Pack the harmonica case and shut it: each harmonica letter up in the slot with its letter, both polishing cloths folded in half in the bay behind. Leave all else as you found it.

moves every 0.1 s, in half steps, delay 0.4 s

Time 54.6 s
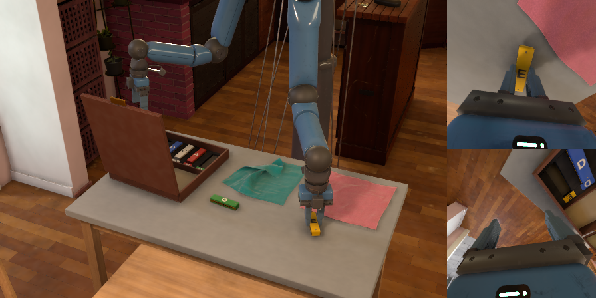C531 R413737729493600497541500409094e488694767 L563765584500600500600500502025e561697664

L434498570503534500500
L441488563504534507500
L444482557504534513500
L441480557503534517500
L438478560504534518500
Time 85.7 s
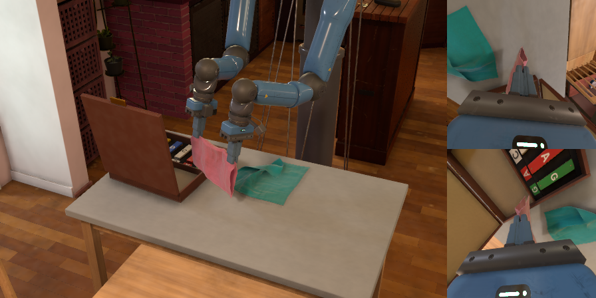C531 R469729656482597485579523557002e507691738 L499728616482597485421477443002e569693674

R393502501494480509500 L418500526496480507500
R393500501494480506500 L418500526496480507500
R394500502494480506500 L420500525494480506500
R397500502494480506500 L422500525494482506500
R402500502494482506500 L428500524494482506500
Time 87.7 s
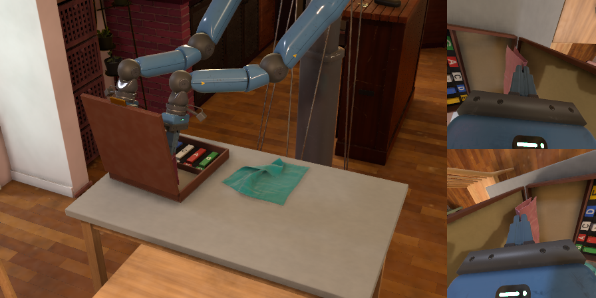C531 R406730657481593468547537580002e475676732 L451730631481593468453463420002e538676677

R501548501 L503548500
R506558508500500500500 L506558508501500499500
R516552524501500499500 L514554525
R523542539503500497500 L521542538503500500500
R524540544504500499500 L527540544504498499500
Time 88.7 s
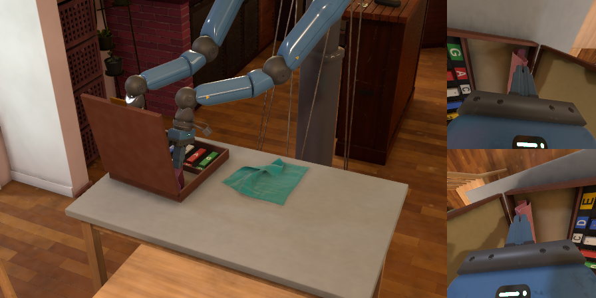C531 R411748665483594470548534581002e479681736 L456748639483594470453466419002e541679680

R517538531503500497500 L519536530503500497500
R517538528503500497500 L517538528504500499500
R516532524504500499500 L514534525
R511524520504500499500 L510524518501500499500
R506516511 L507514510501500499500
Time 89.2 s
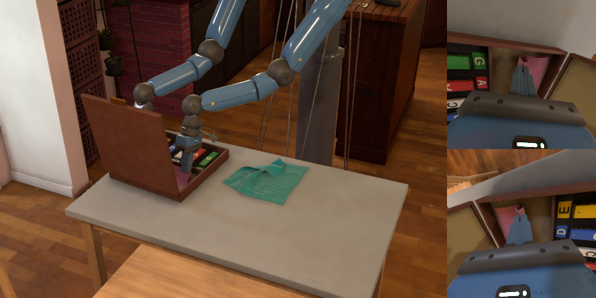C531 R417760675484595474548530582002e484686742 L462760648485595474452470418002e545683684

hold
hold
hold
hold
hold
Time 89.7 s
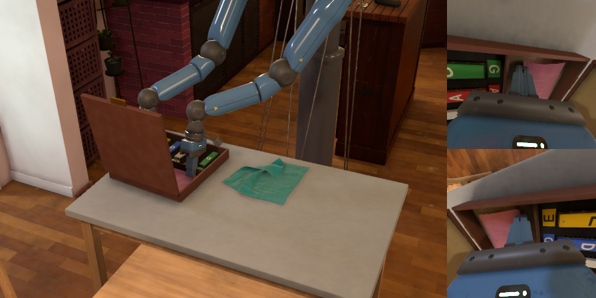C531 R420767680486596476549527583002e486688744 L465767653486596476451472417002e547684685

hold
L501500499
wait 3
R501500501500500500514 L501498501500500500514
hold
hold
R500498500
hold
R500496500 L500498500
R503484503 L501484501
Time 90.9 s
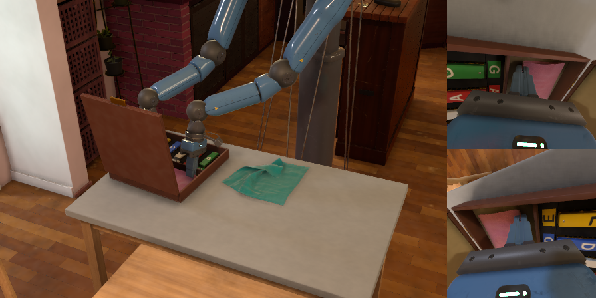C531 R420767680486596476549527583002e486688744 L465766653486596476451472417002e547685685

R506466506 L504468504
R509444508 L509446508
R518430507500500500514 L517430508501500499514
R547444493504500499500 L542444494504500499500
R575470476507502496500 L568468477506502497500
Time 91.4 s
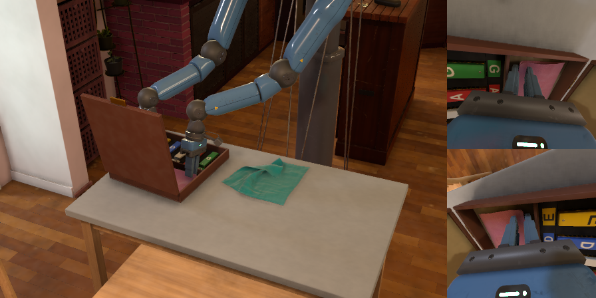C531 R420765680486596476549527583016e487689745 L465765653486596476451472417016e548685686

R589492464508502494500 L583490464508502494500
R596504460508502494500 L592504458508502494500
R597508458508502494500 L594510456508502494500
R599508460508502494500 L593510457508502494500
R597508461508502494500 L593508460507502493500
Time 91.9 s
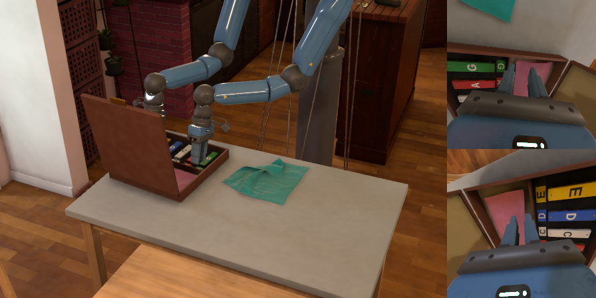C531 R430751679487597479550525583022e494692748 L474751653487597479450475417030e559691687

R597508461507502493500 L593508460507502493500
R596508460507502493500 L592508458508502494500
R596508460508502494500 L592508458508502494500
R596506460508502494500 L592508458508502494500
R596508460508500494500 L593508460508502494500
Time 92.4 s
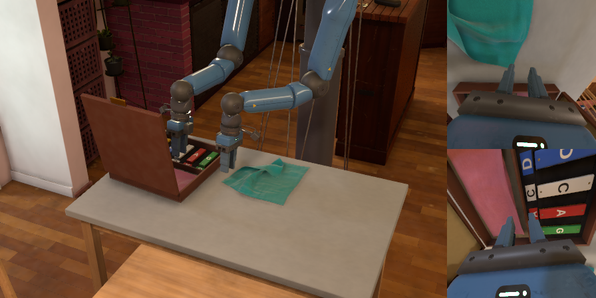C531 R457753667492599487553515584030e502693744 L500753640492599487448485416030e575697686

R593508460508500494500 L589508461507502493500
R586506464507502493500 L582508463507500493500
R565504474504502496500 L562506471504500496500
R542502483503500497500 L539502483503502497500
R520500491 L518500493
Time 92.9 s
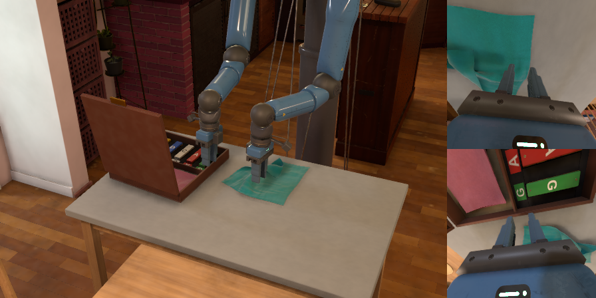C531 R484756656497600495554506584030e508690735 L526755629496600496445494417030e585698687

hold
R499500501
hold
hold
hold
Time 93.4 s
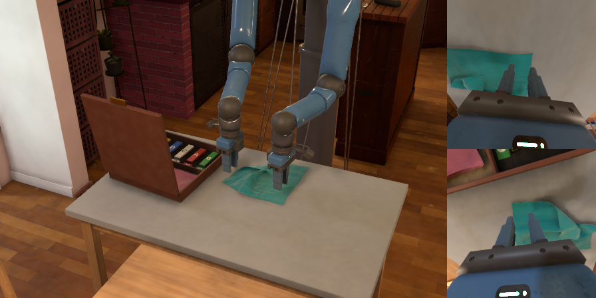C531 R500757649500600500555500583030e512687727 L541757622499600500444500417030e588699687

R500510500 L500510500
R500524500500502500500 L499524499
R500538500 L499538499
R500546500 L499546499
R500540500 L500540500
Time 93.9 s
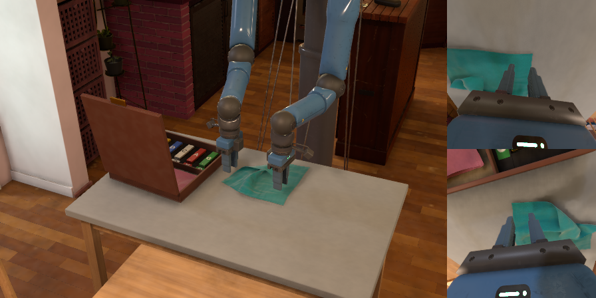C531 R500757649500600500555500583030e512687728 L541757622500600500444500417030e588699687

R500530500 L500530500
R501522501 L500522500
R501516501 L500516500
R500510500 L500508500
hold
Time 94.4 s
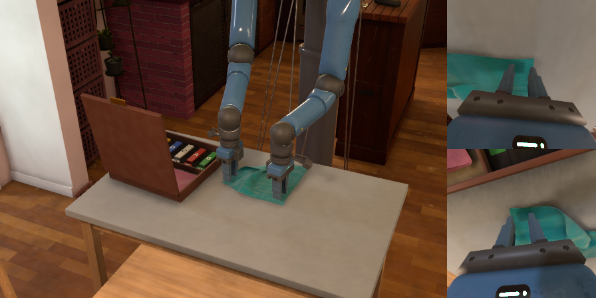C531 R500767649500600500556500583030e512685725 L540767622500600500444500417030e587698686

L500504500
hold
hold
R500504500500500500490 L500504500501500499490
R500504500500500500490 L500504500501500499490
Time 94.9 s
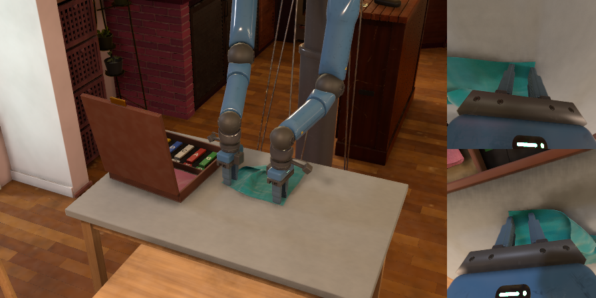C531 R500770649500600500556500583030e511684723 L540770622500600500444500417030e587698686

R500504500500502500490 L500504500500500500490
L500504500500502500490
L501504501500502500490
R499504501500500500490 L501504501500500500490
R499504501500500500490 L501504501501500499493
R499504501501500499490 L501504501501500499495
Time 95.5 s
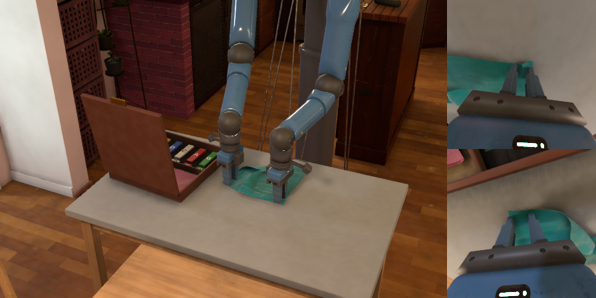C531 R500770649500600500556500583030e511684723 L540770622500600500444500417020e587698685

R499504501501500499492
R500502500500498500495 L501502501
R500502500500498500495
R499502501500500500495
hold
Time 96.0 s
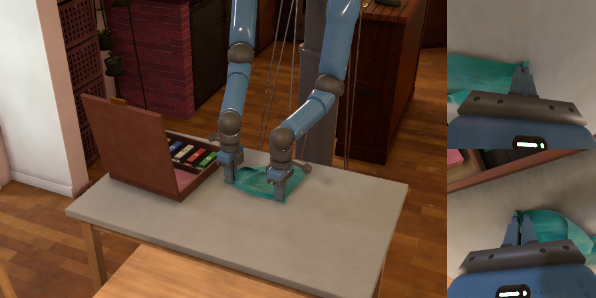C531 R500770649500600500557500582011e511684723 L540770622500600500444500417003e587698685

hold
hold
hold
R499488501 L501488501
R499468499 L500468500500498500500
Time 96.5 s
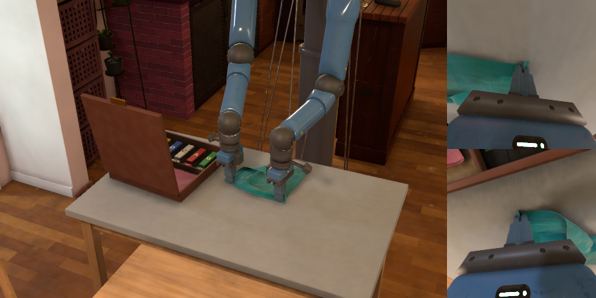C531 R500770649500600500556500583003e511684723 L540770622500600500444500417003e587698685

R496440493497498503500 L499440496497498503500
R493420490493496504500 L496418493493496504500
R489410480489496506500 L491410486489496506500
R484412473486496509500 L489412480487496507500
R480414466485494510500 L489414475483494509500
R479416462483494511500 L487418470482492510500
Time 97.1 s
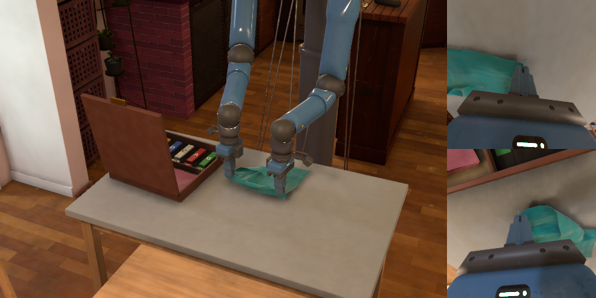C531 R499761648499600498555502583003e512686726 L540761621499600498445498417003e587698687

R476416459480494511500 L486418469482494510500
R477418461480492511500 L484418468480494511500
R476418462480494511500 L484418470480492511500
R477416461480494511500 L484416470479492510500
R479418462480494511500 L486418469479494510500
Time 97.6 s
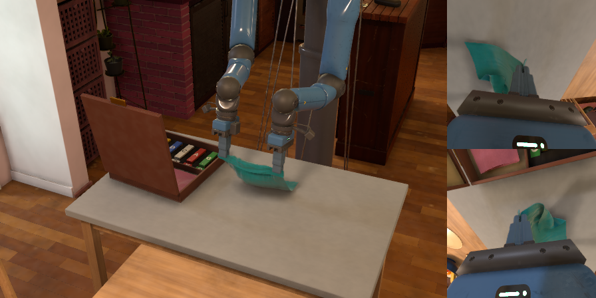C531 R494736639491598483550520584003e512687728 L537736614491598483450480415003e588699688

R479424465480494511500 L487424470482494510500
R483442472486494509500 L490440479486496509500
R490462482492496506500 L493462487492498506500
R496480490 L497482494
R499494499497500500500
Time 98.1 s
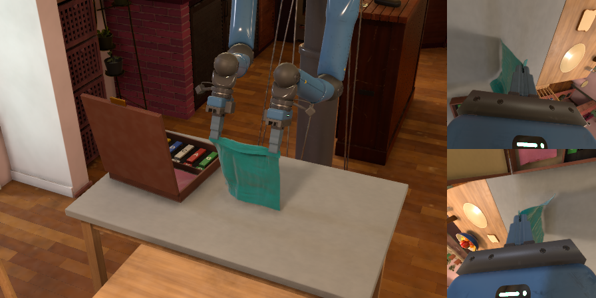C531 R488713629482591464541541581003e511685725 L533713606483591463459459418003e585698684

L500498500499500501500
L500500500
hold
hold
hold
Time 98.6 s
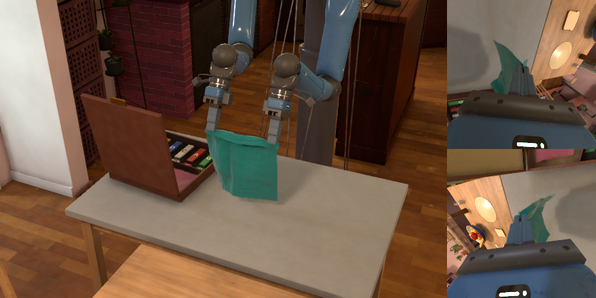C531 R486706625480588457538547580003e510684723 L531706603480589458462454420003e583697682

hold
hold
hold
hold
hold
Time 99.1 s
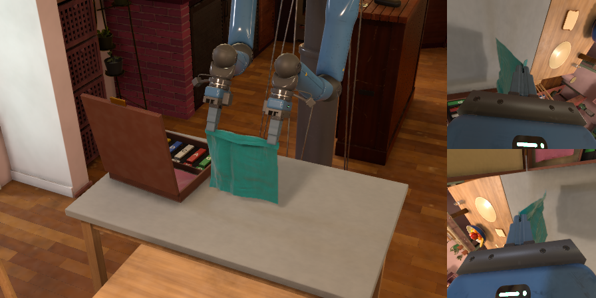C531 R486706625480588457538547580003e510684723 L531706603479588458462453420003e584697682

hold
hold
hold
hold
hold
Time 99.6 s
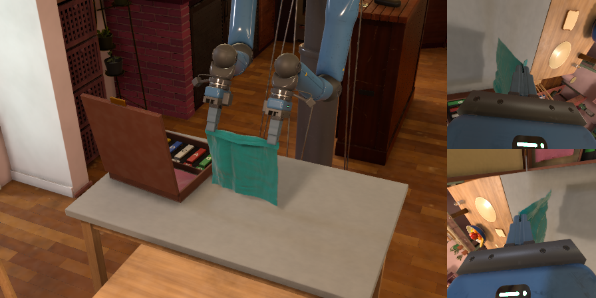C531 R486706625480588457538547580003e510684723 L531706603479588458462453420003e584697682

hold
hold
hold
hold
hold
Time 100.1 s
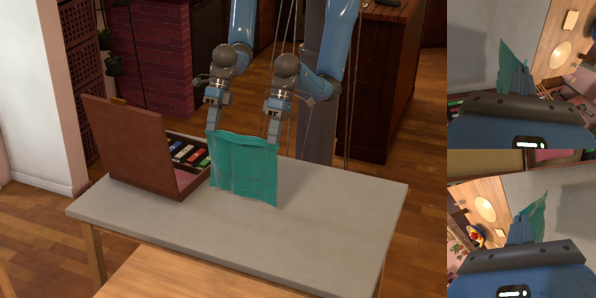C531 R486706625480588457538547580003e510684723 L531706603479588458462453420003e584697682

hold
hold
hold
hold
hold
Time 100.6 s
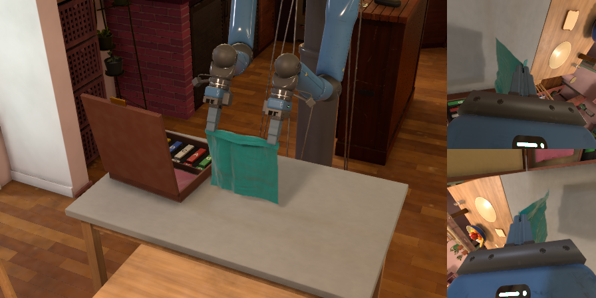C531 R486706625480588457538547580003e510684723 L531706603479588458462453420003e584697682

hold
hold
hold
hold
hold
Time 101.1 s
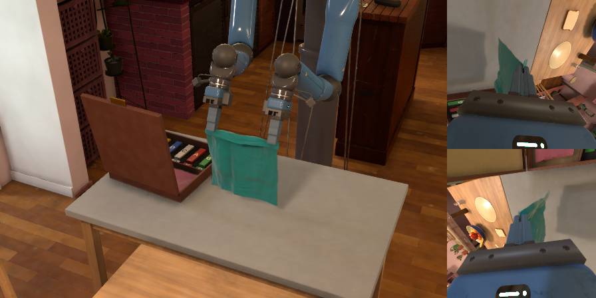C531 R486706625480588457538547580003e510684723 L531706603479588458462453420003e584697682

R506510511 L506510511
R511522525503500500500 L511522525501500499500
R519534541504500499500 L519534541503500497500
R524542549504500499500 L524542549503500497500
R526548554504500499500 L526546554504500499500
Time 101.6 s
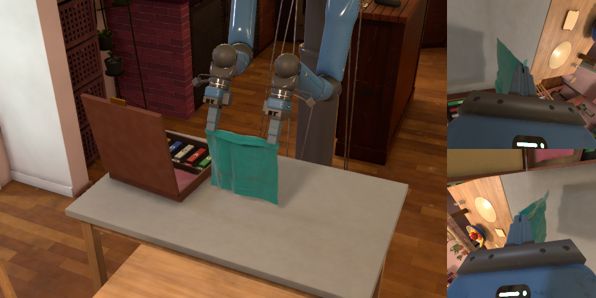C531 R486706625480588457538547580003e510684723 L531706604479588458462453420003e584697682

R526548554504500499500 L527548555504498499500
R526546554506500497500 L526548554506500497500
R524544555506500497500 L526546554506500497500
R526544556506500497500 L527544555506500497500
R527544558506500497500 L527542558507500496500
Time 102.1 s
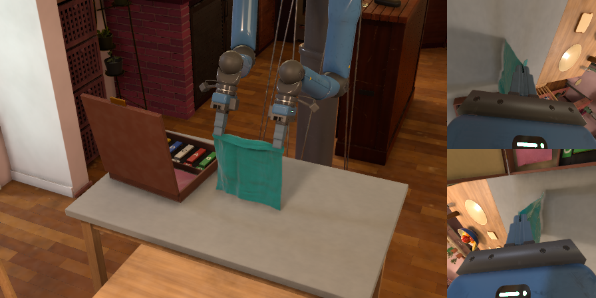C531 R492717638481590461539544581003e513690734 L537717616481590461461456419003e592699693

R527544558508500497500 L526542556507500496500
R526544556508500497500 L526544556506500497500
R526546554507500496500 L527546555507500499500
R524548552507500496500 L526548554508500497500
R523550551508500497500 L524550549507500496500
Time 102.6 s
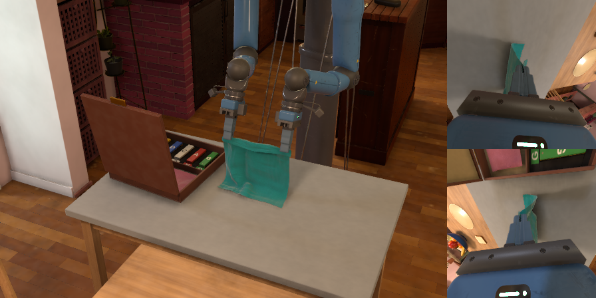C531 R499730653484592466540538584003e516696749 L544730631484593466460462416003e604698707

R521552547508500497500 L523550545507500496500
R519552541507500496500 L519552541510500496500
R519552538507500496500 L517554539510500496500
R516554535508500497500 L516554535508500497500
R514556534508500497500 L517554534507500496500
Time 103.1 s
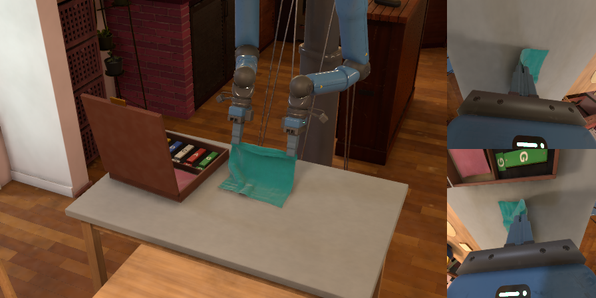C531 R506744668487595473541530586003e518699762 L552744646487595472459469414003e616695717

R516556532507500496500 L516556532507500496500
R514554531507500496500 L516556530508500497500
R511546525508500497500 L513546524507500499500
R509534520506500497500 L509534520506500497500
R504518510 L506518511
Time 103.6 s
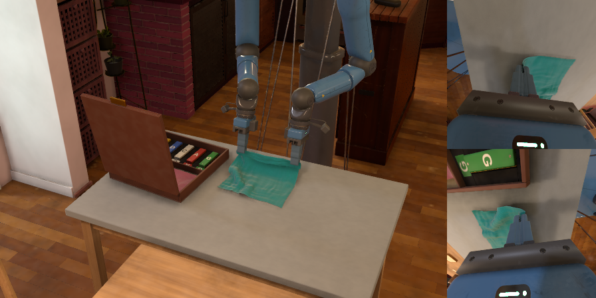C531 R511759678490597480542523588003e519699769 L556759656491597480458478412003e621692720

hold
hold
hold
R499500501500500500517 L499498499500500500517
hold
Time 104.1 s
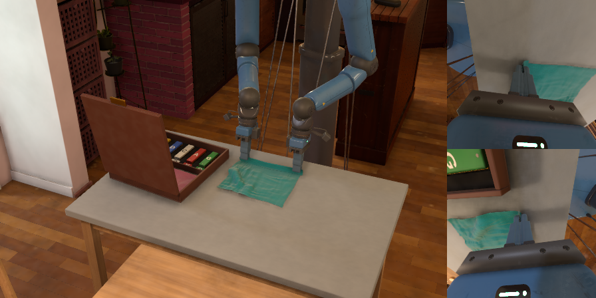C531 R514768683493598484542518589003e519699772 L559769661493599484458483411003e623692720

R500500500500502500500 L500500500
hold
hold
R500496500 L500496500
R500482500 L500482503
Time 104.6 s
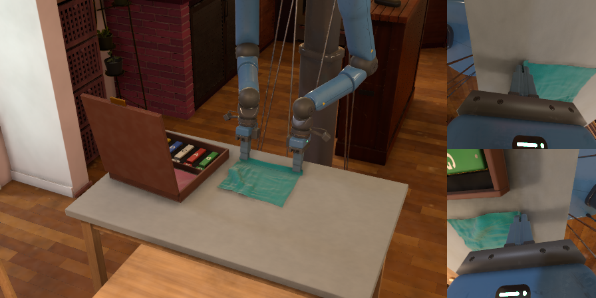C531 R513768683493598484543518589005e519699772 L559768661493599484458483411003e623692720

R500466500503498500516 L500466500500500500516
R494450486507498499500 L494450486504500499500
R486444463510500496500 L486442466510500496500
R473464437516500493500 L471464438516500493500
R466490421520500491500 L464490422520498491500
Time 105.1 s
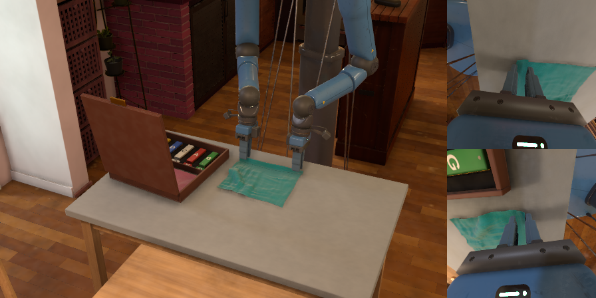C531 R513766683493598484543517589027e519699772 L559766662493599484458483411027e623692721

R471500432517500491500 L470500434517498491500
R481500456510500496500 L481500456511500494500
R493498482504500499500 L493498482
hold
hold
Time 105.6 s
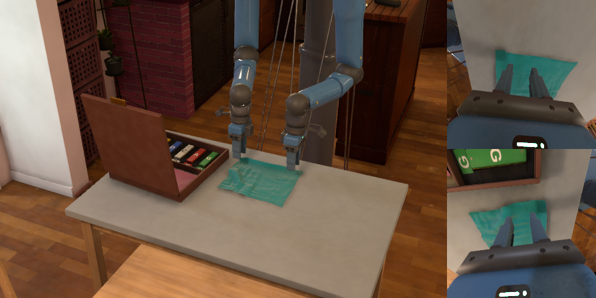C531 R507757669498600497543503590036e517697753 L553757648498600497458496409036e608697712

hold
hold
hold
hold
R500510500 L499510499
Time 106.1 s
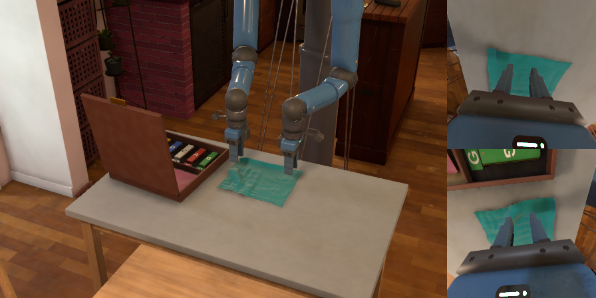C531 R506757666500600501543500590036e515694744 L551756644500600500458500409036e602699706

R500522500 L499524499
R497536497 L497538497500502500500
R497546494 L494546494
R499542496 L496542496
R499532499 L497530497
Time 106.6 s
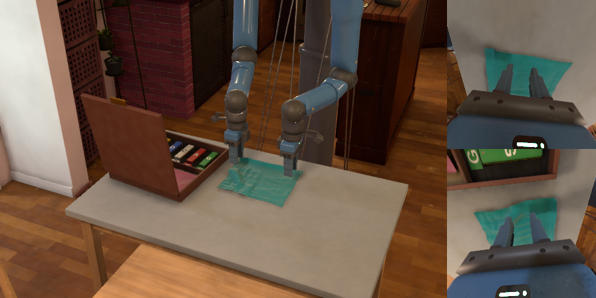C531 R506759665500600501543499590036e515694744 L551758643500600500458500409036e602699705

R500522500497502500500 L499522499
R500516500 L501518501
R500510503500500500500
hold
L500504500
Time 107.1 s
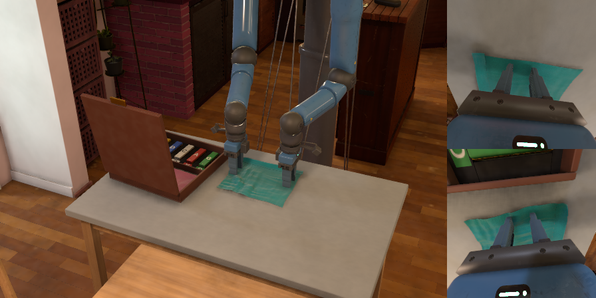C531 R505769664500600501543499590036e515694742 L550769642500600500457500410036e601699704

hold
hold
R501504501500500500490 L500504500500502500490
R500506500500500500490 L500504500501502499490
R500506500501500499490 L500504500501500499490
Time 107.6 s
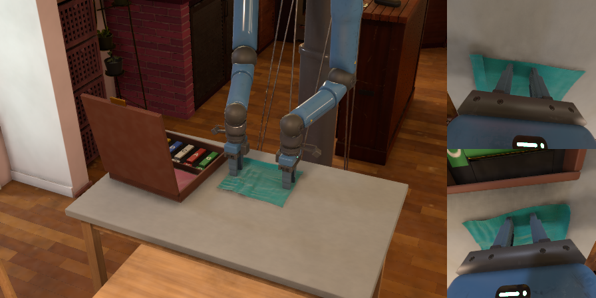C531 R505770664500600500543500590036e515693741 L550770643500600500457500410036e600699704

L500504500500500500500
R500506503500502500490 L500504500500500500490
R500506503500502500490 L500504500500500500490
R500504503500500500490 L501504501500500500490
R500504500500500500492
R500504500501500499493
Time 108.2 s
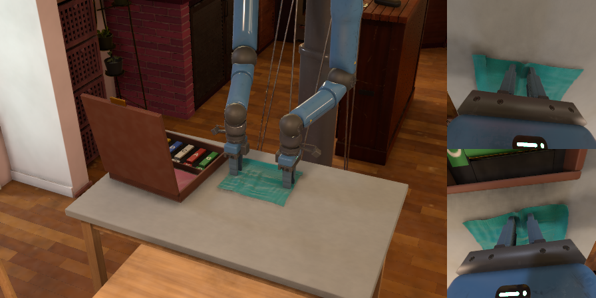C531 R505770664500600500544500590024e515693741 L550770643500600500456500410026e600699703

L500502500501500501492
R500504500500498500495 L500502500501500501492
L500502500500500500492
R500504503500500500500
L500502500501500499495
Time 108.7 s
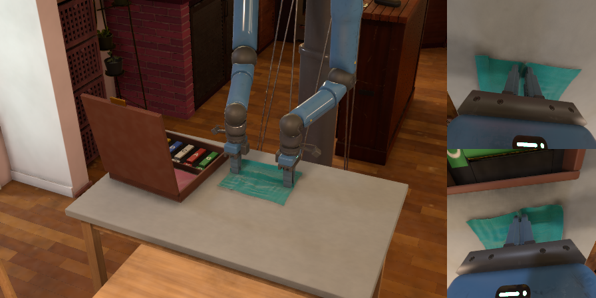C531 R505770664500600500544500590004e515693741 L550770643500600500456500410016e600699703

hold
L500502500500500500500
hold
hold
R501486501500500500500 L500486500499500501500
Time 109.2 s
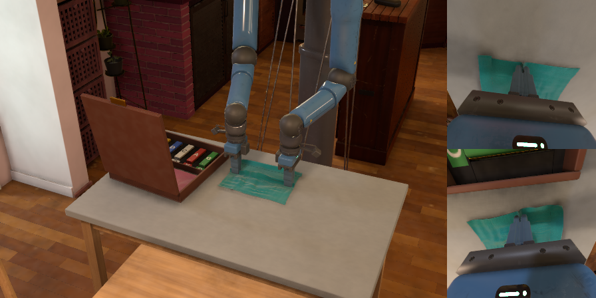C531 R505770664500600500544500590002e515693741 L550770643500600500456500410003e600699703

R500466500497500500500 L500466497497500503500
R499440499493500504500 L500438497494500503500
R499418499492500506500 L499416499492500503500
R499406499490500504500 L500406500490500504500
R497404497490500504500 L499404499489500506500
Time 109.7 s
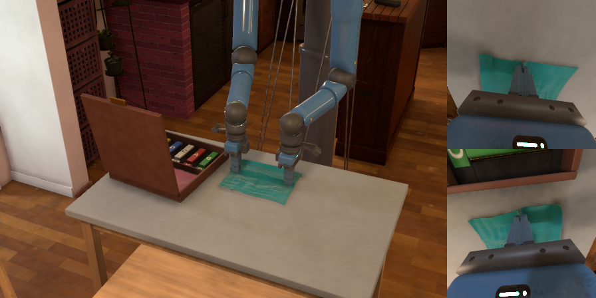C531 R505768664500600499544501590002e515694742 L550768643500600499456499410003e601699704

R489406497490500504500 L487408496489500506500
R476412496490500504500 L475412494490500504500
R450426493492502506500 L449424492490500504500
R425440491490502507500 L425442488490502504500
R407466492492502506500 L407468486492502503500
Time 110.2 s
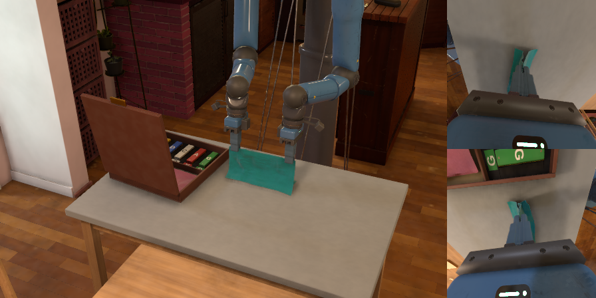C531 R504744663495599490543511589002e516696748 L549744642495599490457489411003e604698707

R398486492493502504500 L397486488493502504500
R395498492493502504500 L392496489494502506500
R395502492493502504500 L394500488494502503500
R395500492493504504500 L394502488494504503500
R395500492493504504500 L394502488494504506500
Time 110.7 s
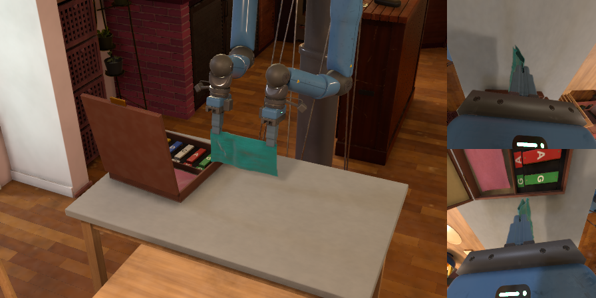C531 R486729662491598482544521587002e512695747 L530729639491598481456479413003e596699698

R395502492493502504500 L395502489494502506500
R398502492494502503500 L394500488494502503500
R398500492494502503500 L395500486494504503500
R395500492494504506500 L395502486493504504500
R397500494494504506500 L395502489494502506500
